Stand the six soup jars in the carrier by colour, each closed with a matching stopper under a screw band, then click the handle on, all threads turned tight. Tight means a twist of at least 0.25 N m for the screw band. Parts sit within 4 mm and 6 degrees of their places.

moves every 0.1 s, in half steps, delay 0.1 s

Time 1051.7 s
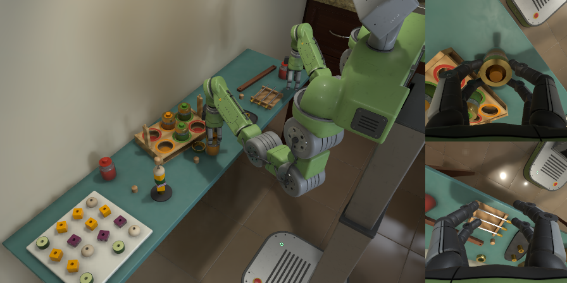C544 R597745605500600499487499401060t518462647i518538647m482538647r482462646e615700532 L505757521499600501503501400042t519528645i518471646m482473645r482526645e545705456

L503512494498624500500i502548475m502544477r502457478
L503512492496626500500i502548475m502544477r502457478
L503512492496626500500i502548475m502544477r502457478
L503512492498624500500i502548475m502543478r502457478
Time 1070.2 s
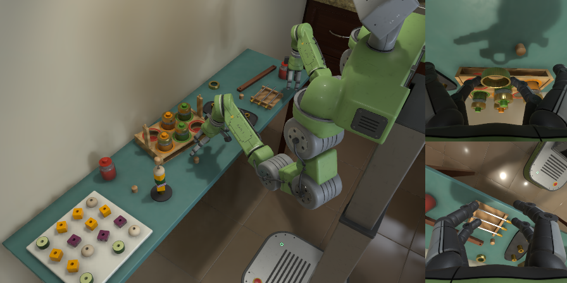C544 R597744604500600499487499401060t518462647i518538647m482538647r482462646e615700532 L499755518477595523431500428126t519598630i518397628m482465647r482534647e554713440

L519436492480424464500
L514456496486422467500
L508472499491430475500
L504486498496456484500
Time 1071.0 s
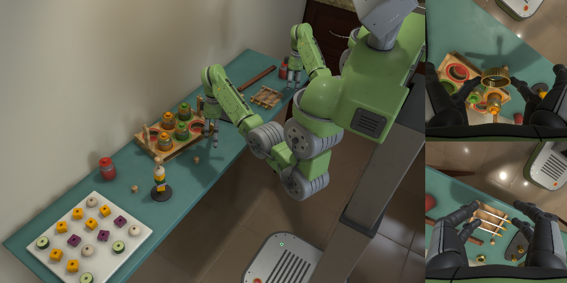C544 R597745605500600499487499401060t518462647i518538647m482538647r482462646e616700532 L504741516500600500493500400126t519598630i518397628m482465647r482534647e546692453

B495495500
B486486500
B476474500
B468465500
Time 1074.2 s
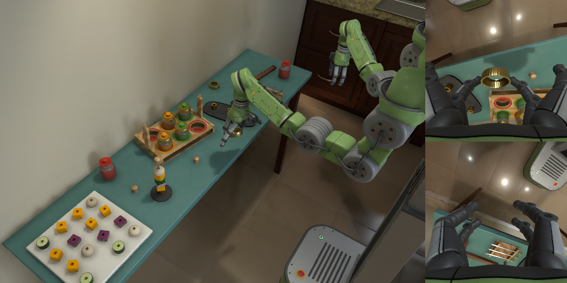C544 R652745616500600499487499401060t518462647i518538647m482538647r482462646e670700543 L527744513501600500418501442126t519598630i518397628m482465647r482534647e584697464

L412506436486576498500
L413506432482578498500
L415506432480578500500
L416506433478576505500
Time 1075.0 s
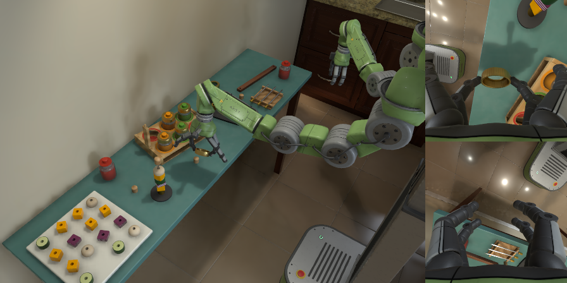C544 R652745616500600499487499401060t518462647i518538647m482538647r482462646e670700543 L491747488491597479411501545126t519598630i518397628m482465647r482534647e564697464

L480508480458544539500
L499510492453536548500
L504510496454534552500
L503512494458532555500
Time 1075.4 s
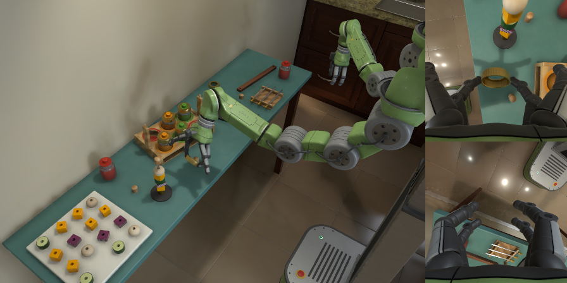C544 R652744616500600499487499401060t518462647i518538647m482538647r482462646e670700543 L483748482461584463432500573126t519598630i518396628m482465647r482534647e572709464

L503514492462532555500
L505516493471530546500
L506514499480528537500
L508514501487526530500
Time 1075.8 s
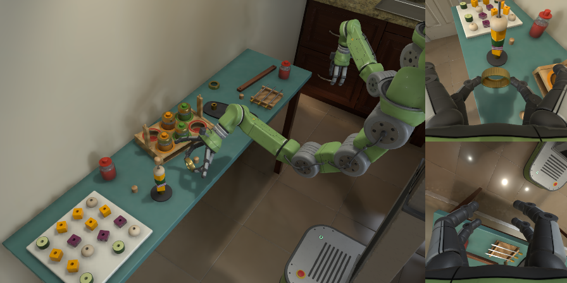C544 R652745616500600499487499401060t518462647i518538647m482538647r482462646e670700543 L482750480428554457449500586126t519598630i518396628m482465647r482534647e588723459

L508516501488528532500
L510520499487534540500
L512526497486542548500
L513528494490544550500e554530447
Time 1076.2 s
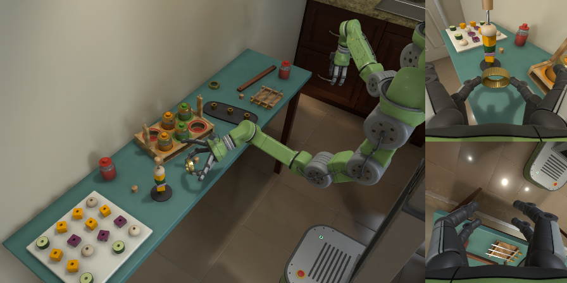C544 R652745616500600499487499401060t518462647i518538647m482538647r482462646e670700543 L483753481410532469468500595126t519598630i518396628m482465647r482534647e599727451

L511532495492542547500
L510540499496528537500
L508552499499512524500
L502542502500504514500
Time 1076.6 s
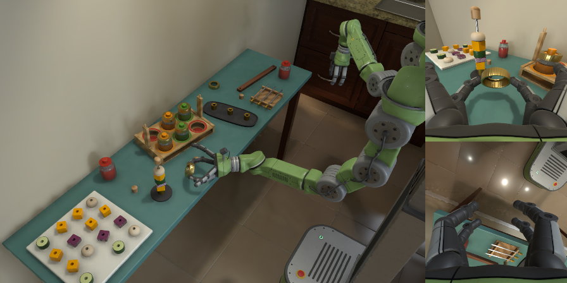C544 R652745616500600499487499401060t518462647i518538647m482538647r482462646e670700543 L485759481400501493493500600126t519598630i518396628m482465647r482534647e606732443

L502536500
L502526498
L502520496
L502508498
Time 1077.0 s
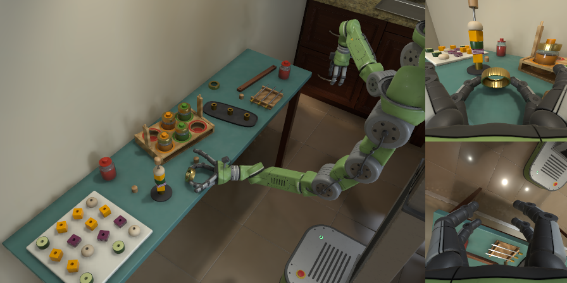C544 R652745616500600499487499401060t518462647i518538647m482538647r482462646e670700543 L485767482400495495495500600126t519598630i518396628m482465647r482534647e603733445

hold
hold
hold
Lt500483512i500530518m500501500r500499499
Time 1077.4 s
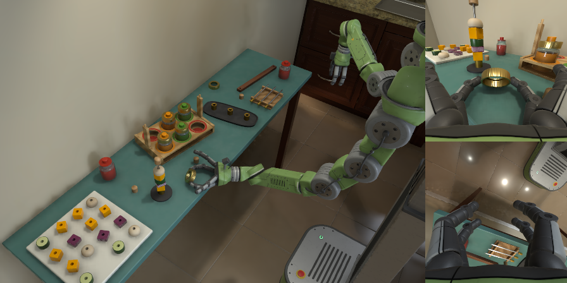C544 R652745616500600499487499401060t518462647i518538647m482538647r482462646e670700543 L485768482400495495495500600126t519598630i518396628m482465647r482534647e602733446

Lt500466516i500538518
L500500498t500465514i500538515m500501500
Lt500476506i500522505m500501500r500499500
Lt500486501i500515501r500499500
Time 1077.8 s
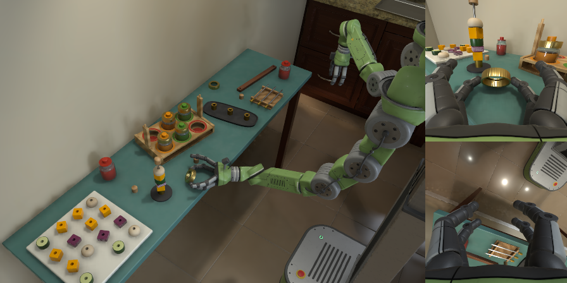C544 R652745616500600499487499401060t518462647i518538647m482538647r482462646e670700543 L485768482400495495495500600124t519570645i518430645m482464647r482536647e602733446

Lt500490500i500513500
Lt500489500i500512500r500499500
Lt500491500i500506500
Lt500496500i500505501m500509498r500491498
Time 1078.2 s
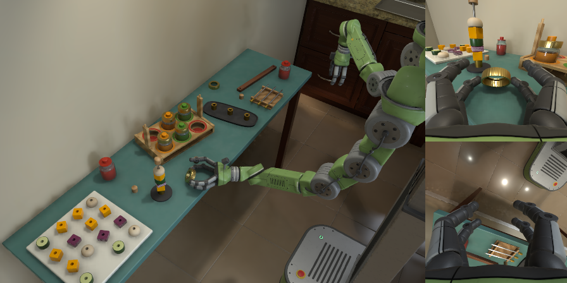C544 R652745616500600499487499401060t518462647i518538647m482538647r482462646e670700543 L485768482400495495495500600090t519553647i518447646m482464647r482536647e602733446

Lt500495500i500506500m500489499r500510499
Lm500487499r500512499
Lm500485500r500514500
Lm500495500r500505500
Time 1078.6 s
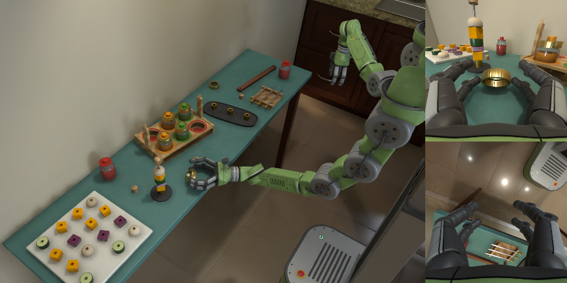C544 R652745616500600499487499401060t518462647i518538647m482538647r482462646e670700543 L485768482400495495495500600077t519546647i518454647m482459646r482541646e602733446

Lm500501500r500499500
hold
hold
hold
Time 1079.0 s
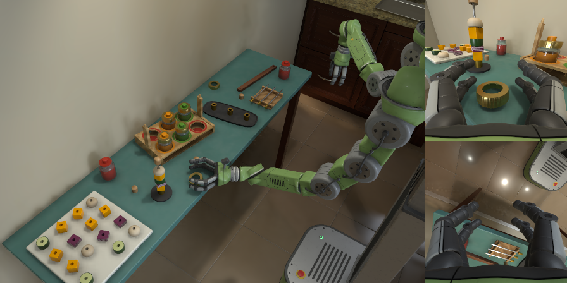C544 R652745616500600499487499401060t518462647i518538647m482538647r482462646e670700543 L485768482400495495495500600074t519545647i518455646m482454646r482546646e602733446

hold
hold
L500484498501496492500t500497500i500503500m500503500r500497500
L500470498502490482500t500495500i500505500m500505500r500495500
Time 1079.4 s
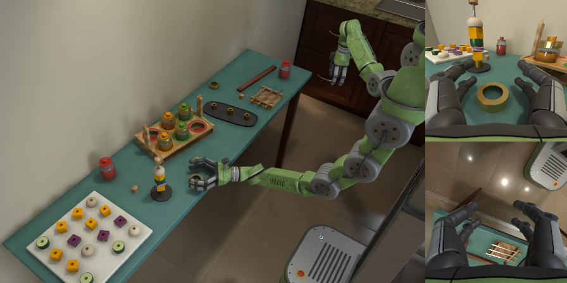C544 R652745616500600499487499401060t518462647i518538647m482538647r482462646e670700543 L485768482400495495495500600074t519545647i518455646m482455646r482545646e602733446

L502460498504478469500i500505500m500505500r500495500
L504462500507468457500t500495500i500505500m500505500r500495500
L504464502514458446500t500491499i500514499m500514499r500486499
L504472504522446435500t500498500i500502500m500503500r500498500
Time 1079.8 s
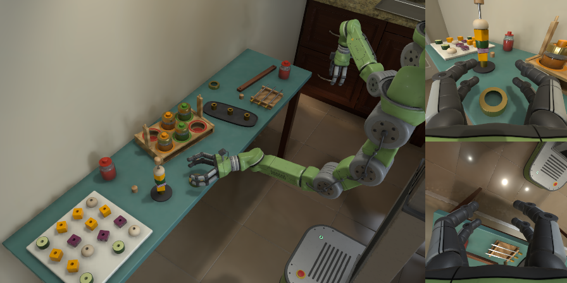C544 R652744616500600499487499401060t518462647i518538647m482538647r482462646e670700543 L485762481403515481481499598065t519540647i518460646m482459646r482540646e604730446

L502476504530440428500
L502482504538440427500
L500490498546440428500
L501498492554442433500
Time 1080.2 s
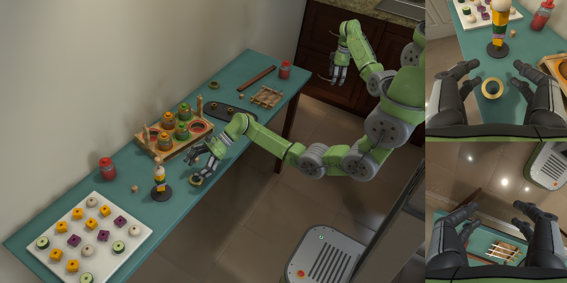C544 R652745616500600499487499401060t518462647i518538647m482538647r482462646e670700543 L487759481433560457445498584059t519538647i518463646m482463646r482537646e589718459

L501504488559446441500m500499500
L502512486564450446500
L501514488563454454500
L501518488554464465500
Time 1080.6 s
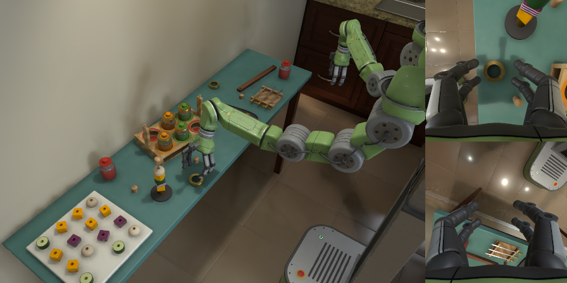C544 R652745616500600499487499401060t518462647i518538647m482538647r482462646e670700543 L488761481480594473418499557060t519538647i518462646m482463646r482538646e569702461

L501518490538476477500
L501512494521488489500
L502504496
L504502498502500500500
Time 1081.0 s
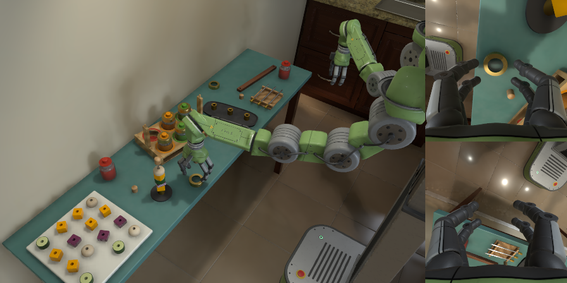C544 R652744616500600499487499401060t518462647i518538647m482538647r482462646e670700543 L488765480500600499409500541060t519538647i518462646m482462646r482538646e561697454

hold
hold
hold
L504512500
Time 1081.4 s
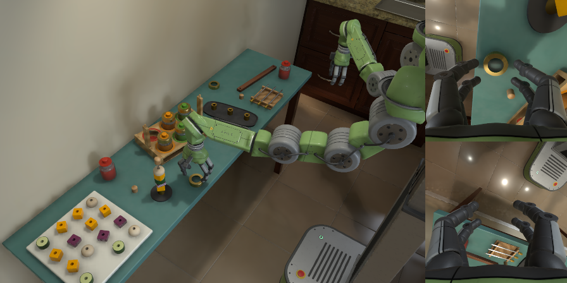C544 R652745616500600499487499401060t518462647i518538647m482538647r482462646e670700543 L489765480500600500409500542060t519538647i518462646m482462646r482538646e561697454

L506528499
L506540499
L504542500
L502532500
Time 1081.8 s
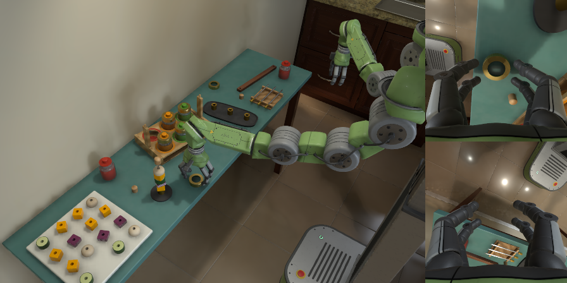C544 R652744616500600499487499401060t518462647i518538647m482538647r482462646e670700543 L489771480500600500409500541060t519538647i518462646m482462646r482538646e561699454

L502518498500500500500
L502506498
hold
hold
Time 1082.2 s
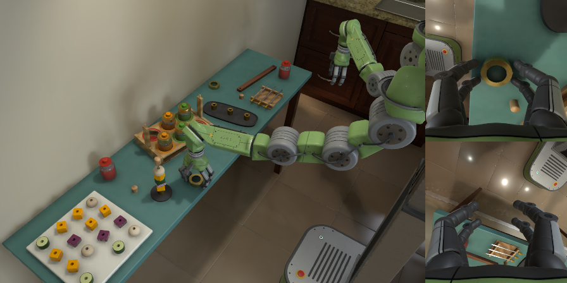C544 R652744616500600499487499401060t518462647i518538647m482538647r482462646e670700543 L489775480500600500409500542060t519538647i518462646m482462646r482538646e561700454

hold
hold
hold
L502498500
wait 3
Lt500494500i500506500m500505500r500494500
Lt500489500i500511500m500511500r500489500
Lt500488500i500512500m500512500r500488500
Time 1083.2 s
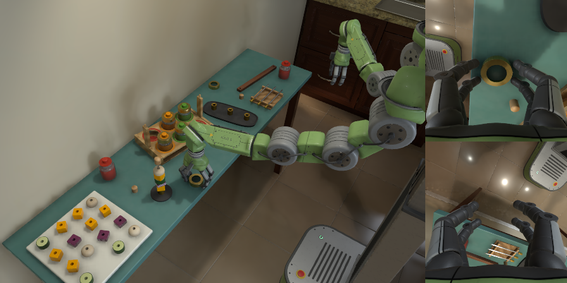C544 R652744616500600499487499401060t518462647i518538647m482538647r482462646e670700543 L489775481500600500409500542055t519535647i518464646m482464646r482536646e561700454

Lt500497500i500505500m500505500r500495500
Lt500486495i500521494m500520494r500480494
Lt500473489i500539483m500538483r500463484
Lt500464483i500548474m500548474r500452474
Lt499466484r500454475
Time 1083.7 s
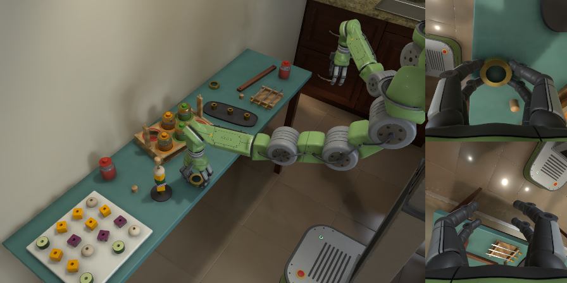C544 R652744616500600499487499401060t518462647i518538647m482538647r482462646e670700543 L489775481500600500409500542040t519527646i518472646m482472645r482528646e561700454

Lm500545476
Lr500455476
Lt499468485
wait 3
L501486494500490500500
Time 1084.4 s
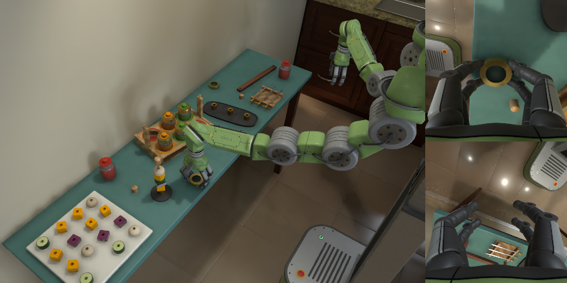C544 R652744616500600499487499401060t518462647i518538647m482538647r482462646e670700543 L489775481500600500409500542039t520526645i518472646m482472645r482527645e561700454

L501460488500472500500
L499430476500446500500
L498404464500422500500
L495390458500406500500
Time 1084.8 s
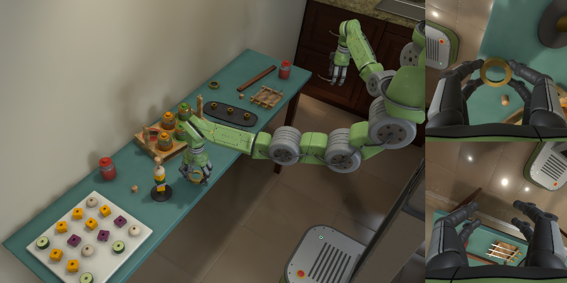C544 R652745616500600499487499401060t518462647i518538647m482538647r482462646e670700543 L489766478500600500401500516039t520526645i518472646m482472645r482527645e562698453

L495386456500400498500
L495388456500398498500
L495390454500398498500
L495392454500398498500e486446484
